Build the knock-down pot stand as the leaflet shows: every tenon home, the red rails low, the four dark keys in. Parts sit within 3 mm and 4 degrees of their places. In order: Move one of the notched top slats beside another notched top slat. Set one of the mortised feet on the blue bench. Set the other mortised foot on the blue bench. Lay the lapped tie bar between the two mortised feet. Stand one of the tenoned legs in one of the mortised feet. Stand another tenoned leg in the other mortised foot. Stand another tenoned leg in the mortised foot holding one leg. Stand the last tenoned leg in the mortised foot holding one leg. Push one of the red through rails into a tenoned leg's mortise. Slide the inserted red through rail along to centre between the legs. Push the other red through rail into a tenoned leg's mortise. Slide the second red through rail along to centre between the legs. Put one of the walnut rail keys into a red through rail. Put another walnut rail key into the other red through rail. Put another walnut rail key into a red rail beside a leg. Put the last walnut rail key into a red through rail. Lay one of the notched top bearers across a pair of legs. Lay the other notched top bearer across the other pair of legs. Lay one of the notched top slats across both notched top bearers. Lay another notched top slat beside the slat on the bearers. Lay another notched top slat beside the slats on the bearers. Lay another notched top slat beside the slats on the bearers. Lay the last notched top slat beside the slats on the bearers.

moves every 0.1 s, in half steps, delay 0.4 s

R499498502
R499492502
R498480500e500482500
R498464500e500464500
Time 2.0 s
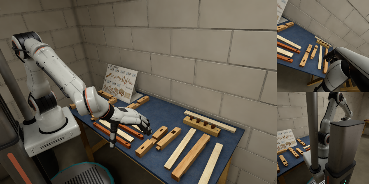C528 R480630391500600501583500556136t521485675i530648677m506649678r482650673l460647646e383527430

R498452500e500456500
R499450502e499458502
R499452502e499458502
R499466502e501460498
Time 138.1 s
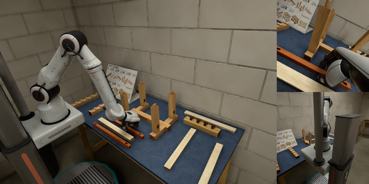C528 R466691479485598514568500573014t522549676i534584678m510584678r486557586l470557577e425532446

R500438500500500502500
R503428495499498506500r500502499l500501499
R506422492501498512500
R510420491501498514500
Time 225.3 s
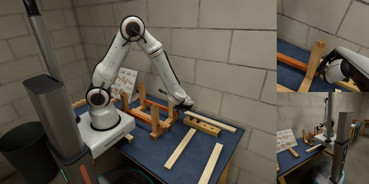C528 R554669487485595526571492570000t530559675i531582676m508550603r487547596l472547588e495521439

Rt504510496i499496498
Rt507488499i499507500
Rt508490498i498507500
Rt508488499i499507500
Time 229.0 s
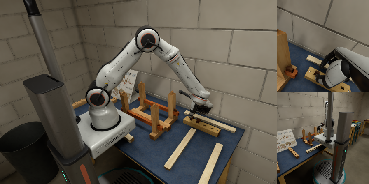C528 R581676481481596518568500573007t530542677i530590678m508550603r487547596l472547588e509534438

hold
R498498499
hold
Rt500515499i500493500
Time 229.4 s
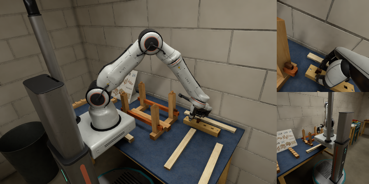C528 R581682481481597517568501573007t530542677i530590678m508550603r487547596l472547588e512538438

Rt500518498i500485495
Ri500485495
Rt500507499i499485494
Rt501511498i499486494
Rt501517496i499486494
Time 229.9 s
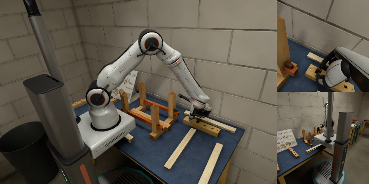C528 R581682481481597517568501573003t530545677i530588678m508550603r487547596l472547588e513538438

Rt501523493i499486494
Rt502526490
Rt503525490
R498498500t503524489
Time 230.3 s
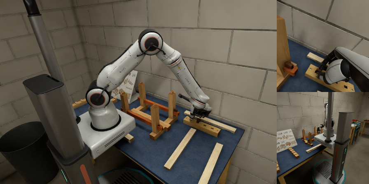C528 R581682481481597517568501573000t529553677i530578675m508550603r487547596l472547588e513538438

hold
hold
hold
R498484499
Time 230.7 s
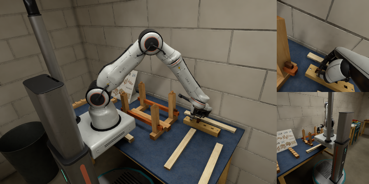C528 R581682481481597517568501573000t530557677i531580676m508550603r487547596l472547588e513538438

R498468499
R498456499
R498456499
R498458500
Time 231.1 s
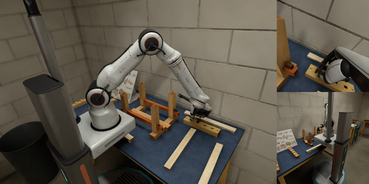C528 R581682481481597517568501573000t530557676i531580676m508550603r487547596l472547588e513538438

R498464500
R498478500
hold
hold
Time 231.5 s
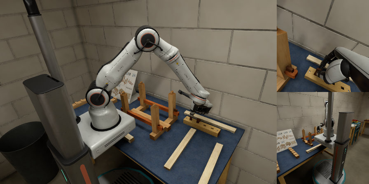C528 R581674481482597517568500573000t530557676i531580676m508550603r487547596l472547588e508533438

hold
R497480495
R497462486
R497452468502502500500
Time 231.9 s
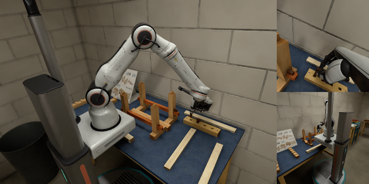C528 R580670481481597517568500573000t530557676i531580676m508550603r487547596l472547588e506531438

R494454450
R493454436504502501500
R492456430504504501500
R490460430504504501500
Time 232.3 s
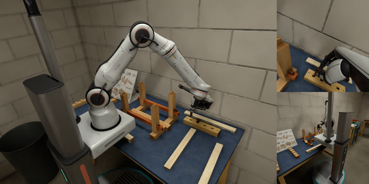C528 R580665479482597517568500573000t530557676i531580676m508550603r487547596l472547588e504528437

R491464436502502501500
R493468442502502501500
R492474450
R493484471
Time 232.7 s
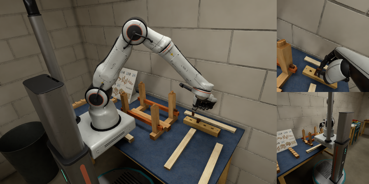C528 R579655466483596521571498571000t530557676i531580676m508550603r487547596l472547588e498524431

hold
R498498500498500500500
hold
hold
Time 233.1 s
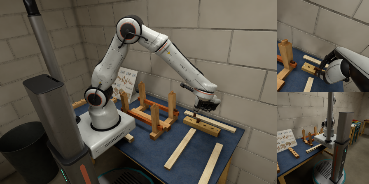C528 R578649454483596523572496570000t530557676i531580676m508550603r487547596l472547588e493521426

B499501500
B494507500
B486518500
B476531500
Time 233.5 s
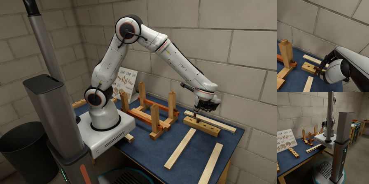C528 R578648454483596522572497570000t530557676i531580676m508550603r487547596l472547588e493520425

R492496502 B469539499
B468541499
B470538500
B477530500
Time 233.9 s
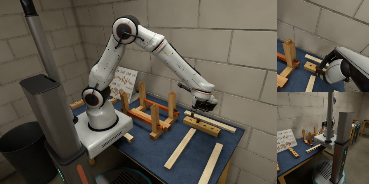C528 R572649454482596522572497570000t530557676i531580676m508550603r487547596l472547588e489521426

B485519500
hold
hold
hold
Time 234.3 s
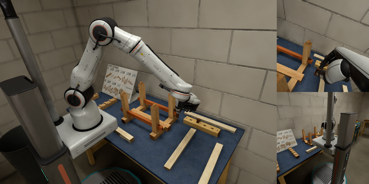C528 R550648456483596522572497570000t530557676i531580676m508550603r487547596l472547588e467520428

hold
hold
R470492495
R440488489
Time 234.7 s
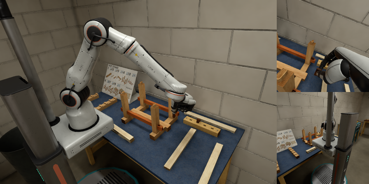C528 R547649456483596522572497569000t530557676i531580676m508550603r487547596l472547588e461520428

R425486487
R425488489
R430496490
R439504492
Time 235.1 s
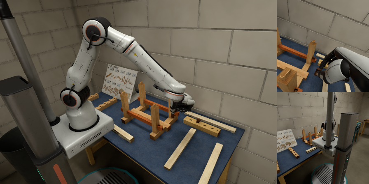C528 R543648456483596522572497570000t530557676i531580676m508550603r487547596l472547588e460520428

R454520494500500502500
R472532496
R489538498
R498534500
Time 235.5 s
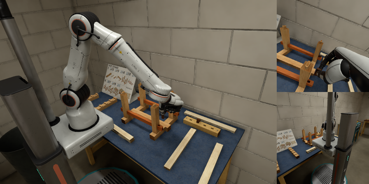C528 R527646453484596522572496569000t530557676i531580676m508550603r487547596l472547588e448514428

R498518500
R498504500
hold
hold
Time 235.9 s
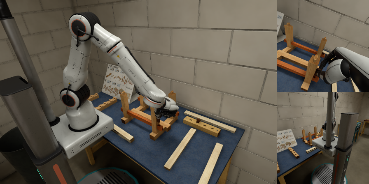C528 R522653452483596523572496569000t530557676i531580676m508550603r487547596l472547588e449514427

R498500500
R498504500
R498508500
R496510501
R496508501
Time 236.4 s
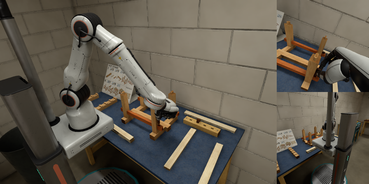C528 R522655452483596522572497569000t530557676i531580676m508550603r487547596l472547588e451515427

R498506500
R500506500
R500506500
R498504500
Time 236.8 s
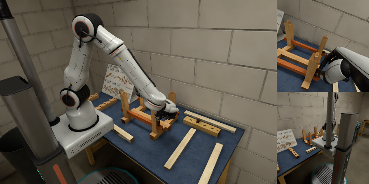C528 R522657452483596522572497569000t530557676i531580676m508550603r487547596l472547588e452515427

R498504500500500498500
R498506500
R499508502
R499508502
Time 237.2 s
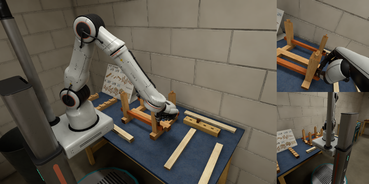C528 R522658452483596522572497569000t530557676i531580676m508550603r487547596l472547588e453516426

R498510500
R498510499
R498510500
R500510500
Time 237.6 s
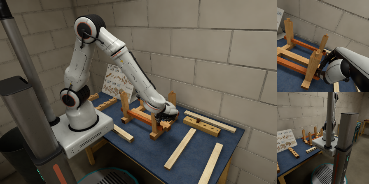C528 R522660452484596522572496569000t530557676i531580676m508550603r487547596l472547588e454516426

R500510500
R498510500
R498510500
R498510500
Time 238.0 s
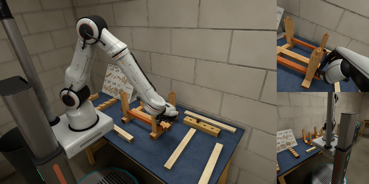C528 R522662452484596522572496569000t530557676i531580676m508550603r487547596l472547588e456518426

R500510500
R500510500
R498510500
R498510500
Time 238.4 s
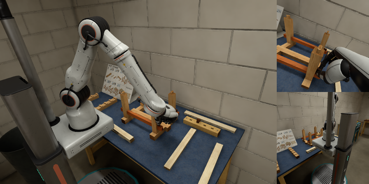C528 R522665452484596522572496569000t530557676i531580676m508550603r487547596l472547588e458519425

R498510500
R500510500
R500508500
hold
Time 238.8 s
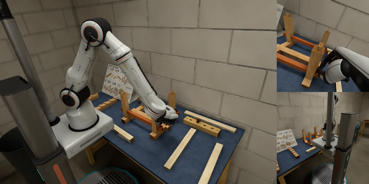C528 R522667452484596522572496569000t530557676i531580676m508550603r487547596l472547588e460520425

R498500500
hold
Rt502500500i499488495
Rt507487499i499507500
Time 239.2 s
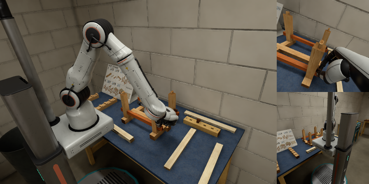C528 R522669452484596522572496569000t530557676i531580676m508550603r487547596l472547588e461521424

Rt511491497i498507500
Rt512493496i498507500
Rt499492500i499507500
Rt489490503i501507500
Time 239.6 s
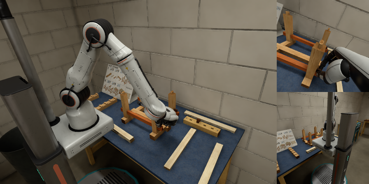C528 R522669452484596522572496569000t530554677i531579675m508550603r487547596l472547588e461521424

Rt484495504i502505501
Rt492500502i501501502
Rt500503500i500497501
Rt503503500i499498501
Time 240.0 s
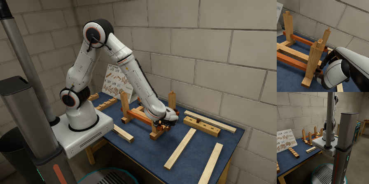C528 R522669452484596522572496569006t539543674i529589675m508550603r487547596l472547588e461521424

Ri499499501
hold
hold
R500494500
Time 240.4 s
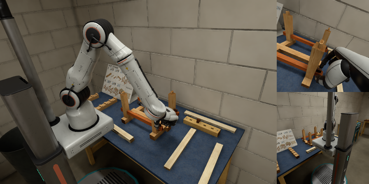C528 R522669452484596522572496569008t529541677i531590677m508550603r487547596l472547588e461521424

R504476493
R516456488
R542452496
R569460506500498502500
R590476518499496504500
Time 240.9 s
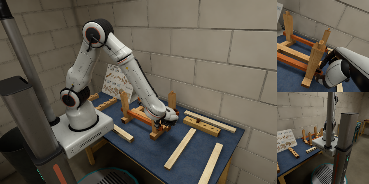C528 R522668452484596522572496569007t530542677i530590678m508550603r487547596l472547588e461521424

R597488527499496504500
R600496534500496502500
R598500534500498500500
R596502533500498498500
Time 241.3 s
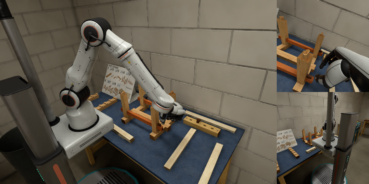C528 R534659452483596522571497570007t530542677i530590678m508550603r487547596l472547588e460520425

R590504534
R588506535499500496500
R584508534497500497500
R578508533
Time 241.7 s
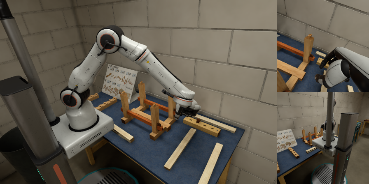C528 R555659459479595521569500572007t530542677i530590678m508550603r487547596l472547588e472529428

R570510529
R560514527499500494500
R553520523
R537532518
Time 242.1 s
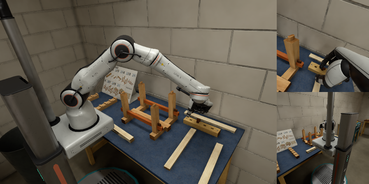C528 R575661466478596519568501573007t530542677i530590678m508550603r487547596l472547588e483541431

R521542511499502496500
R509544504
R502536500
R498520499
